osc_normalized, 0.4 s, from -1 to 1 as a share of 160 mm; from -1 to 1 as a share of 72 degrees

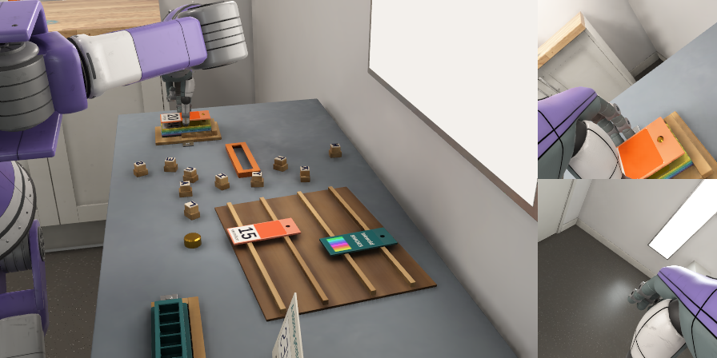R 355 -9 281, 0 0 -100, 100 0 0, 96, tips 15 -12 123, 21 106 124, 4 106 125, -13 107 122. L -461 425 49, -2 -3 -100, 100 0 -2, 46, tips 15 -15 125, 24 -76 125, 6 -76 125, -10 -42 58. Base. Camera 904 380 532, -89 15 -43, 18 98 -3

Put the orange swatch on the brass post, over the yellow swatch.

[0.000, 0.000, 0.000, 0.000, 0.000, 0.000, -1.00, 0.000, 0.000, 0.000, 0.000, 0.000, 0.000, 0.000, 0.000, 0.000, 0.000, 0.000, 0.000, 0.003, -0.001, -0.069, -0.012, -0.001, -0.005, 0.34, 0.000, 0.000, 0.000, 0.000, 0.000, 0.000, 0.000, 0.000, 0.000, 0.000, 0.000, 0.000, 0.000, 0.000, 0.000]
